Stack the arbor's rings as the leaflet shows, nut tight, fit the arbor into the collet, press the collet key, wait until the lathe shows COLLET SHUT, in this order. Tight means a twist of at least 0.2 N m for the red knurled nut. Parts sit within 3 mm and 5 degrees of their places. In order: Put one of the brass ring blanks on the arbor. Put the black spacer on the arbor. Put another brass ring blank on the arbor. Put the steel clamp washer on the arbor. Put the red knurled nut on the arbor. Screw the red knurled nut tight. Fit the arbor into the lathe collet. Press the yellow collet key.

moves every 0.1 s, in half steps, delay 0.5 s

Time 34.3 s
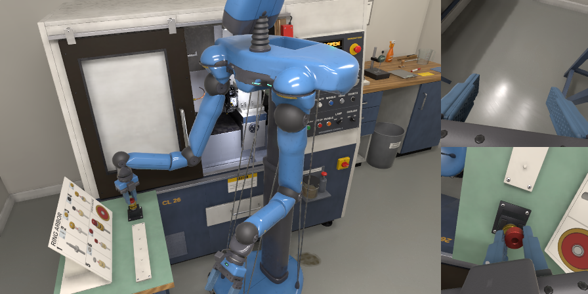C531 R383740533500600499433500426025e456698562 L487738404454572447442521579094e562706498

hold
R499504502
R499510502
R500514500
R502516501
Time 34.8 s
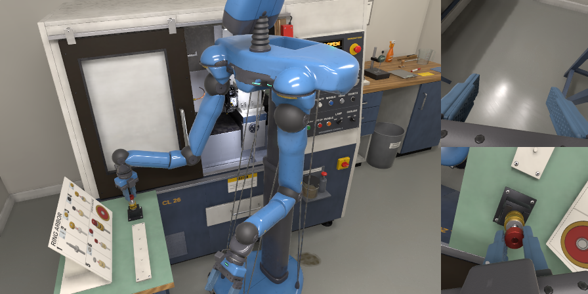C531 R381741538500600500437500422025e455698564 L487738404455572447442521579094e562706498

R502516501
R500512500500506500500
R500508500500542500500
R500504500500582500500
R500504500500598500500
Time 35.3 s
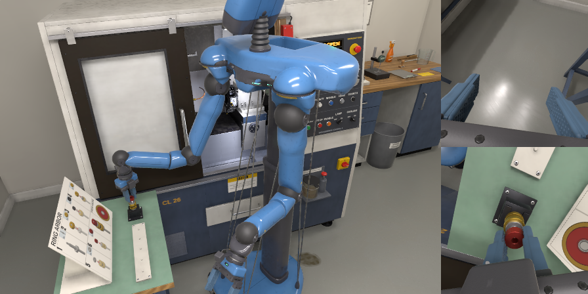C531 R381743538500600500437500422025e455699564 L487738404455572447442521579094e562706498

R500504500500602500500
R500504500500602500500
R500504500500602500500
R500504500499602502500
R500504500499602502500
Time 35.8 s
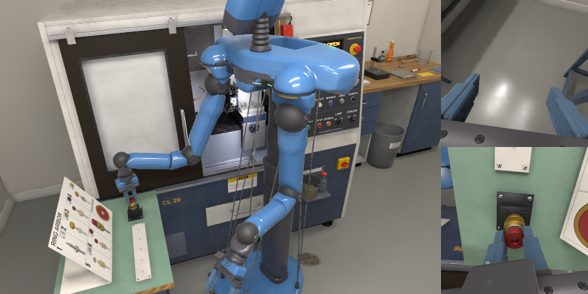C531 R381745538500600500411500454025e455699564 L488737404454572447442521579094e562706498

R500504500500602500500
R500504500500602500500
R500504500500604500500
R498504499500604500500
R498504499500602500500
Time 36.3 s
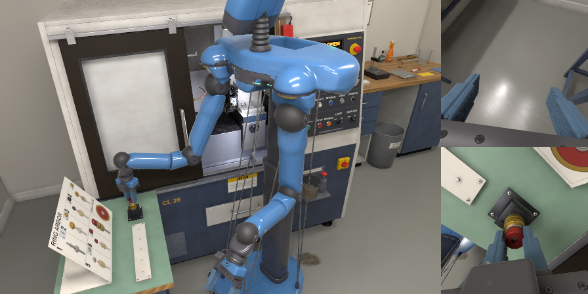C531 R381745538500600500412500547025e456699564 L488738404454572447442521579094e562706498

R498504499500602500500
R498504499499602502500
R500504500499602502500
R498504499500602500500
R498504499500602500500
